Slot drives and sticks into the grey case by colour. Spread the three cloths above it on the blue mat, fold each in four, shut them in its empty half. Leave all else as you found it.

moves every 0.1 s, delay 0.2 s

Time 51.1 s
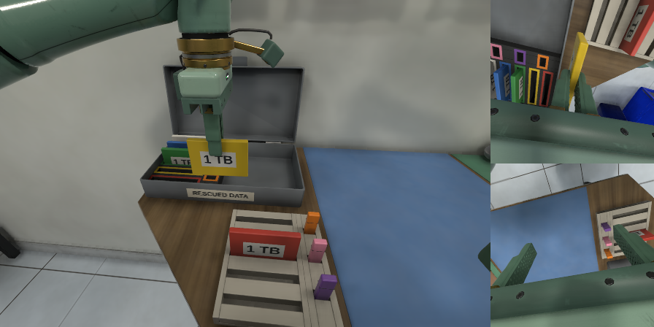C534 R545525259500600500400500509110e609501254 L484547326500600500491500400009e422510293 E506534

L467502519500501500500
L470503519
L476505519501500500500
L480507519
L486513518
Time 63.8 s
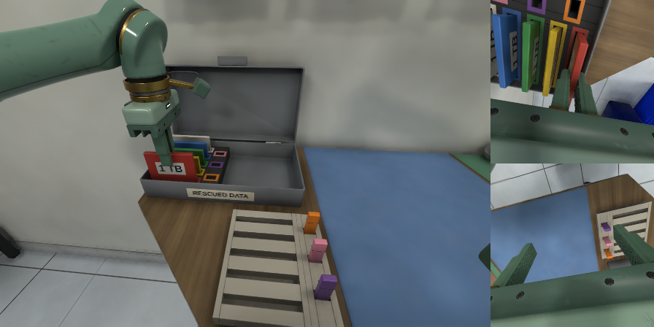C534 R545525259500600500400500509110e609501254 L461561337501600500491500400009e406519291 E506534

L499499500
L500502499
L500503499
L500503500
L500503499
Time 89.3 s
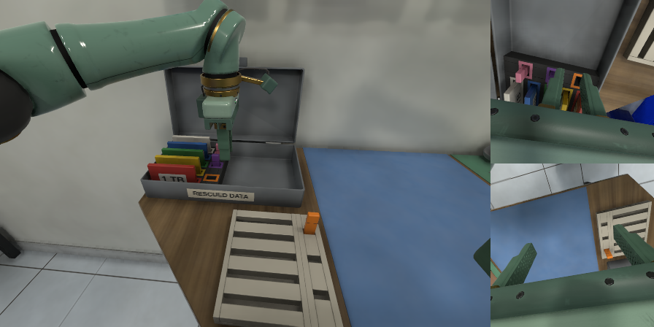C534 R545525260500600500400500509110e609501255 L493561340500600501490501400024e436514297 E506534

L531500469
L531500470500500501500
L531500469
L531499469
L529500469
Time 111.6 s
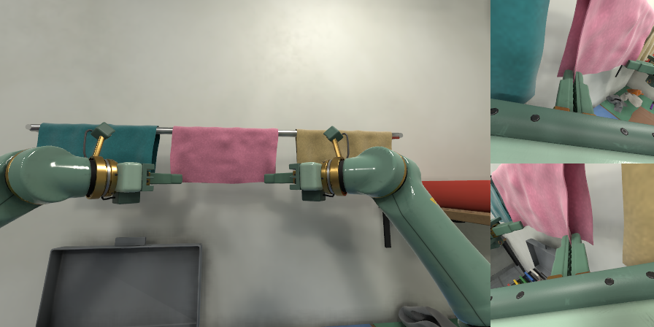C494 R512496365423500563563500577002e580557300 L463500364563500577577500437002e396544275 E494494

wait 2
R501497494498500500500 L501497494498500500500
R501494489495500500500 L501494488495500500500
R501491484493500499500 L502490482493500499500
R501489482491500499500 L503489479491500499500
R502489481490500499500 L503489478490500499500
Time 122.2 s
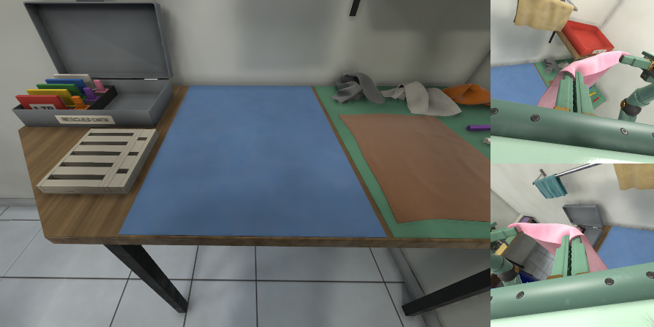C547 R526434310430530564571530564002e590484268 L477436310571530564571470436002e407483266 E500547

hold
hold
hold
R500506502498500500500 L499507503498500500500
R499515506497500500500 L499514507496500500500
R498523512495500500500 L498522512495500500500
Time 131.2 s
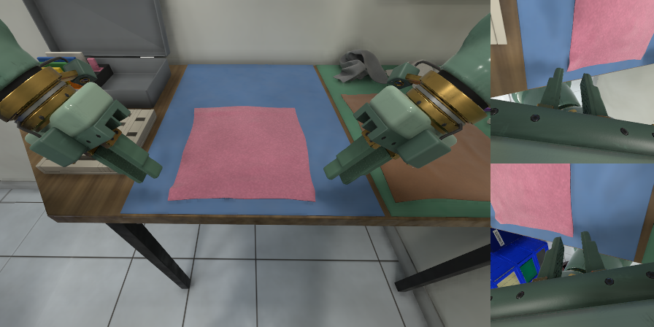C549 R535563298455589499588545515026e617545272 L464563299545589499588455484026e379539271 E500549

R500499514504494485500 L500498514504506515500
R499499515505494485500 L500498516504506515500
R499499516505494485500 L500498516504506514500
R499498517504494485500 L500498517505506514500
R499498518504494486503 L500498518505506515503
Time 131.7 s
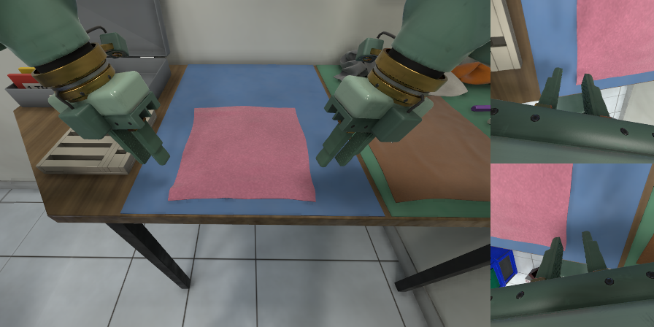C549 R534562306481598502594518528029e607533282 L464563307519598502594483471029e390528281 E500549

R499499519505494486500 L501497519504506515500
R499499519505494486500 L501497519504505514500
R498498520504494485500 L501498519505506514500
R499497520504494485500 L501498519505506514500
R499497520505493486500 L501498520505506515500
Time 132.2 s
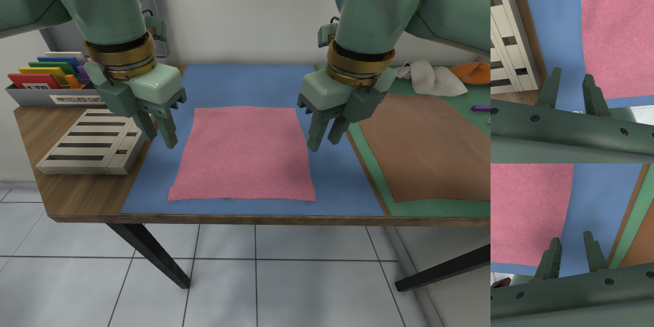C549 R534562317508599509591490539032e594520288 L464562318492599509591511460032e403516286 E500549

R499498519504493487503 L501498519504506514503
R497499519501491493500 L503499519501509507500
R495500519498489500500 L505500519498511500500
R494503520496488504500 L506502519496512496500
R494504521495487506500 L507503520495514494500
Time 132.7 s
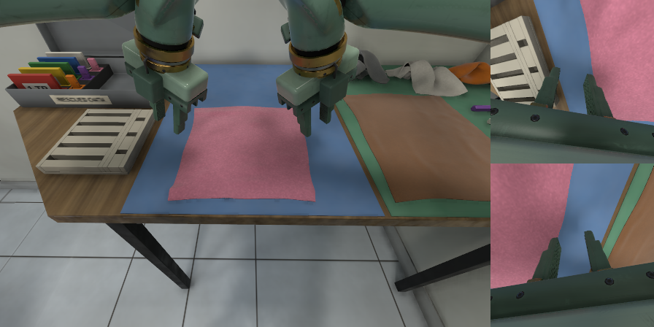C549 R532562329526595515580470552035e584514290 L465562329474595516580531448035e414510289 E500549

R493505522495486507500 L507505521494514493500
R493506523494486507500 L507506523494513493500
R493508524494487507500 L507507524494513493500
R493508525494487507500 L508507523494514493500
R494507523495488506500 L507506522495512493500
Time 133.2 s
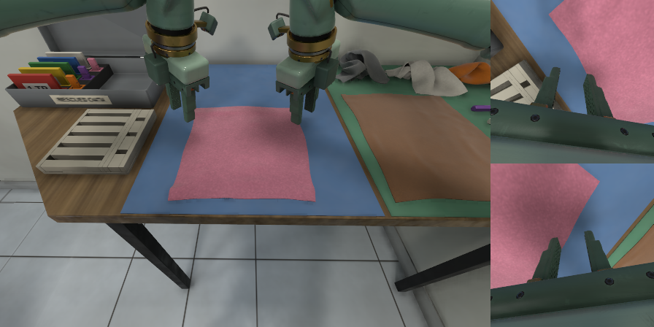C549 R529565341512599509567485573035e579518293 L469565341488599509566515427035e419515292 E500549

R495506520496489505500 L506506520496511494500
R495505516497491504500 L505505515497509496500
R497503511498494503500 L503503510498506497500
R499501505499497502500 L501501505
hold
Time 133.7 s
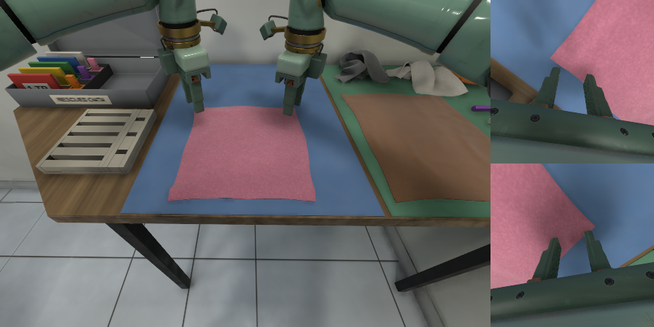C549 R526568352501600501551499586035e569521296 L472569352499600501551501414035e427519295 E500549

L500499500500500500500
hold
L500499499
L500499499
R501502500 L500503501
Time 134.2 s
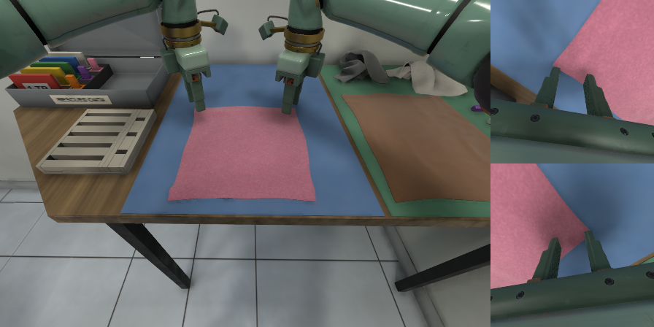C549 R526569353500600500550500587035e569522296 L472569353500600500549500413035e428519295 E500549

R503506501 L501507502
R504508501500501499500 L501509503
R504507500 L501508502
R502504499500500500500 L501504501
hold
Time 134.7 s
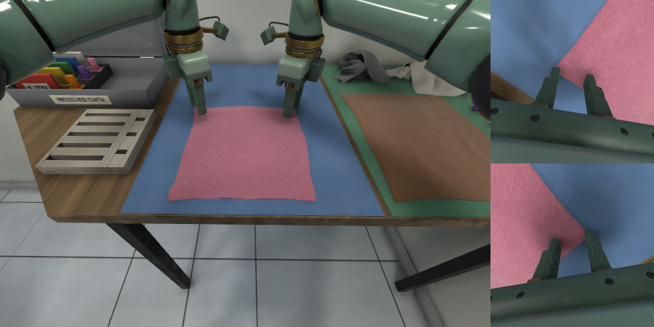C549 R527572354500600500551500586035e570524296 L472573354500600500549500413035e429521296 E500549

R500499499500500500497 L500499499
R500500499500500500496
hold
R500499500500500500503
hold
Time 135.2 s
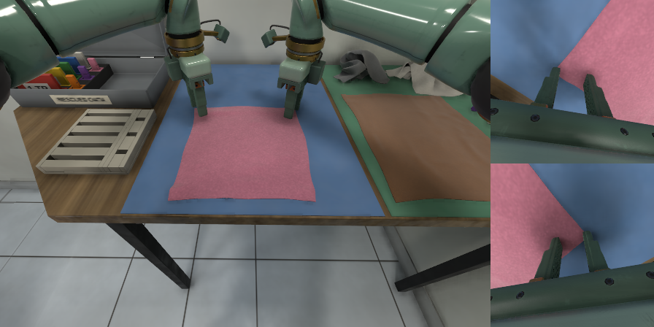C549 R527573354500600500551500586031e570524296 L472573354500600500549500413035e429521296 E500549

hold
hold
R500500499 L500500499
R500501499 L500501499
R500502499 L500502500
L500502500
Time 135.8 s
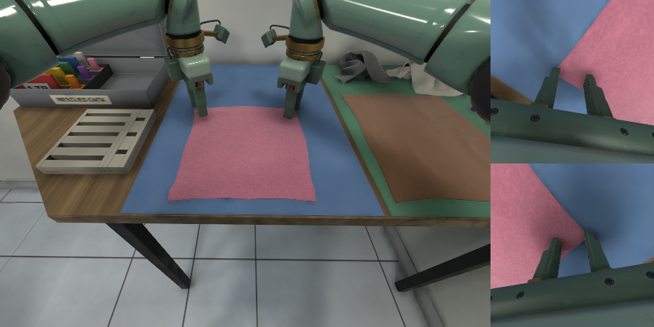C549 R527573354500600500551500586034e570524296 L472573354500600500549500413035e429522296 E500549

L500503499
L500503499
R500503499 L500502500
L500502500
R500502499 L500503500500499500497
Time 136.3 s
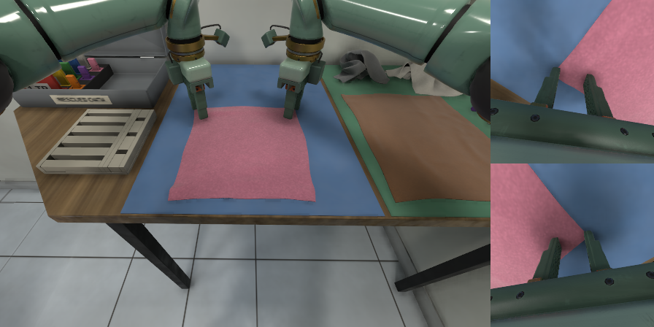C549 R527573354500600500551500586034e570524296 L472575354500600500549500413035e429523296 E500549

L500503500500499500496
L500504500
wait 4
R500502499500500500492 L500503500500501500495
R500503499
hold
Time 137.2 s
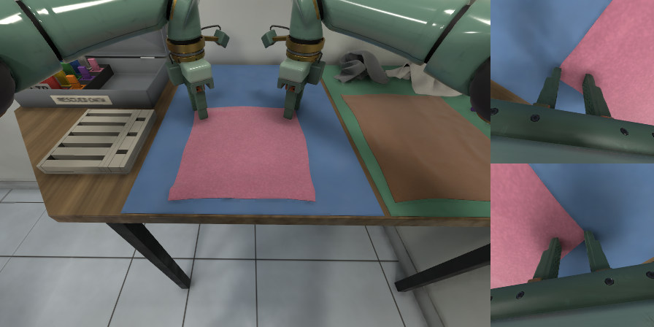C549 R527573354500600501551500586032e570524296 L472575354500600500550500413032e429523296 E500549

hold
R501502501500500499497 L500502501500500500495
R501503501
R501503501500500500500 L499503500
hold
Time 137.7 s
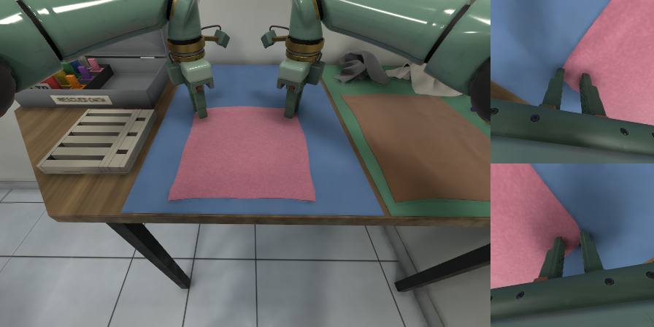C549 R527573354500600500551500586024e570524296 L473575354500600500550500413023e429523297 E500549

R501503500500500500495 L500503500500500500496
hold
hold
hold
R501503501500500499495 L499503501500500501495
hold
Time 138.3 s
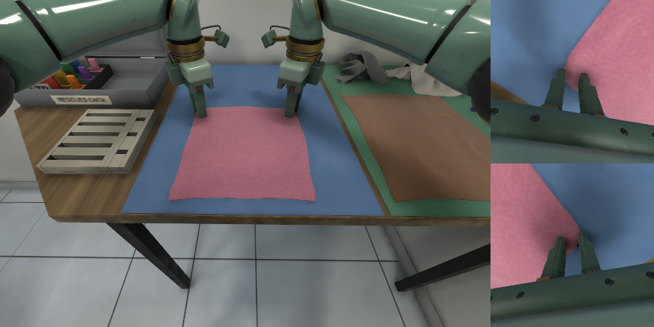C549 R527573354500600500551500586019e570524296 L473575354500600500550500413020e429523297 E500549

hold
R501503501500500500500
R501503501500500500496 L500503500500500500495
hold
hold
hold
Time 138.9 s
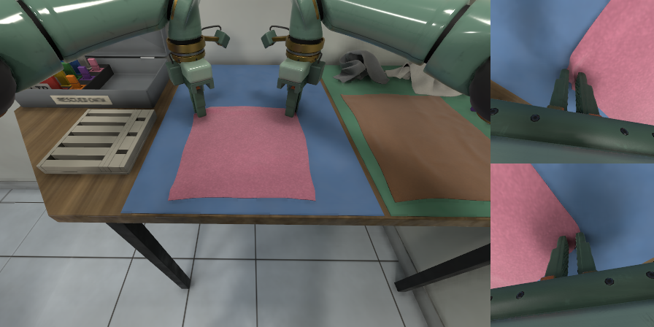C549 R527573354500600500551500586013e570524296 L473575354500600500550500413011e429523297 E500549

R501503500500500500496 L499503501500500500497
hold
L499503501
R501503501
R501503501500500499497 L499503501500500500497
hold
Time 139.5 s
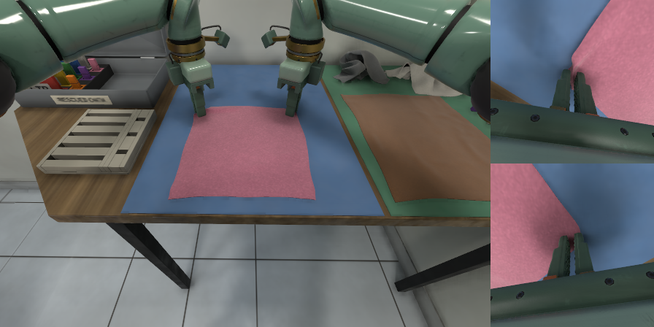C549 R527573354500600500551500586008e570524296 L473575354500600500550500413007e429523297 E500549

hold
hold
hold
R501504501
hold
hold
R501503500
hold
L499504501
L499503501
hold
R501504501
hold
R501503501
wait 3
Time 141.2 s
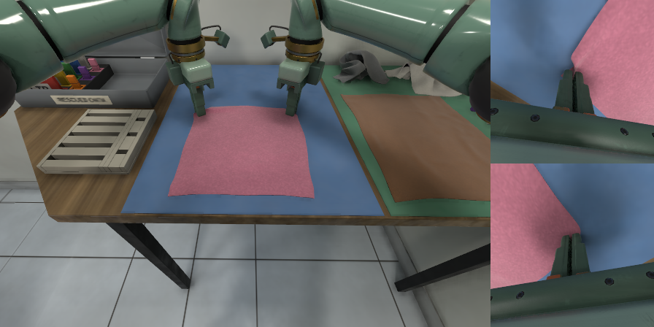C549 R527573354500600500551500586003e570524296 L473575354500600500550500413003e429523297 E500549

hold
hold
hold
R501504501
L499504501
hold
R501503501 L499503501
hold
hold
hold
hold
R501504501
hold
R501503501
L499504501
hold
L499503501
R501504501
hold
hold
R501503501
hold
L499504501
hold
L499503501
R501504501
hold
hold
R501503501
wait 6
R501499500 L499499500
R501495500 L499495500
R502491499 L499491499
R502489497 L499489497501500501500
R502490497501499499500 L499489497502501501500
R501490498502497499500 L498490497502503501500
R501490498502496499500 L498490496502504502500
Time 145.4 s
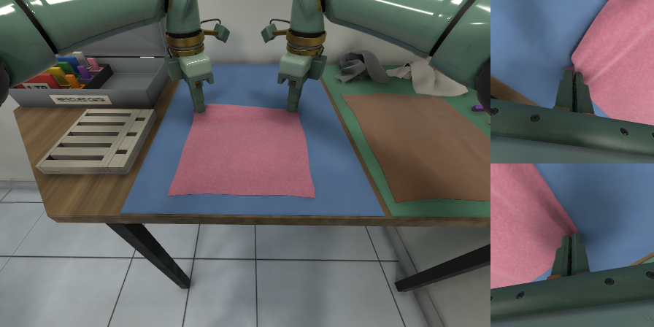C549 R527569353500600500550500586002e570521295 L473572353500600500550500413003e428520296 E500549

R502490497502496499500 L498490496502504502500
R502490496502496498500 L498490497502504502500
R502491497502497498500 L498491496502504501500
R502494498 L498494497
hold
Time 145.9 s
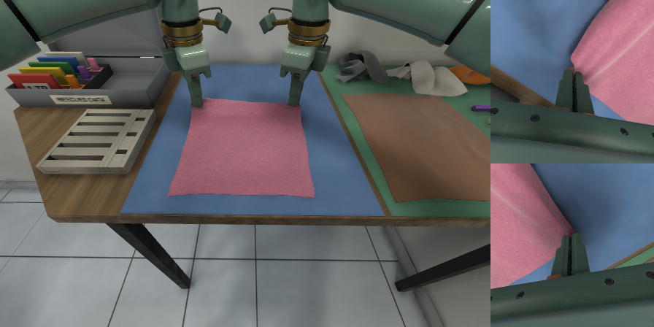C549 R527564351502600504544496590002e572518294 L473567352498600504543505410003e426517294 E500549

L499499500500500501500
hold
R502498499
R501495497501498499500 L499495496501502501500
R500492494502496499500 L500491493502504502500
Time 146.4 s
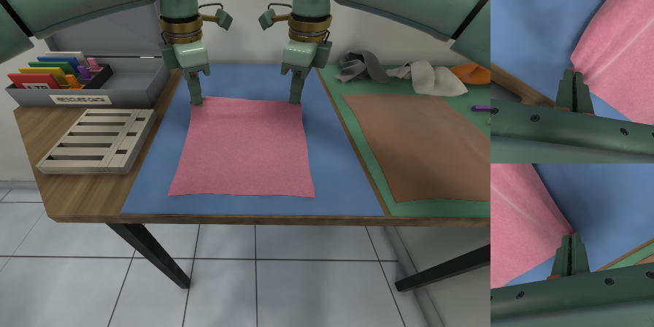C549 R527563351502600504543495590002e572517294 L473566351498600505542506409003e426516294 E500549

R500487489504494498500 L500487489503505502500
R500484486505492498500 L501485486504507502500
R499484485504491498500 L501484484504508502500
R499485484504491498500 L500485483504508502500
R499486483504491499500 L500486482504509502500
